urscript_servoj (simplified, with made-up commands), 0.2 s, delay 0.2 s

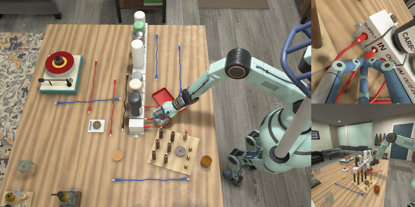R joints -33 55 95 -43 -29 96, 499 456 51, 36 67 -65, 92 -35 15, 0, tips 0 -6 145, 4 4 143, -8 7 145. Torso joints 285. Base. Camera -39 936 1469, 37 -34 -87, -68 -74 0
servoj([-0.5694, 0.9684, 1.6641, -0.7582, -0.5017, 1.6685])
rq_move(255)
set_thumb([0.000, -0.006, 0.145])
set_index([0.004, 0.004, 0.143])
set_middle([-0.008, 0.007, 0.145])
set_torso([0.285])
set_base([0.000, 0.000, 0.0000])

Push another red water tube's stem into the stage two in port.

servoj([-0.5711, 0.9873, 1.6252, -0.7800, -0.4868, 1.6954])
set_thumb([0.000, 0.006, 0.138])
set_index([-0.002, -0.001, 0.139])
set_middle([0.008, -0.004, 0.133])
set_base([0.000, 0.000, 0.0001])
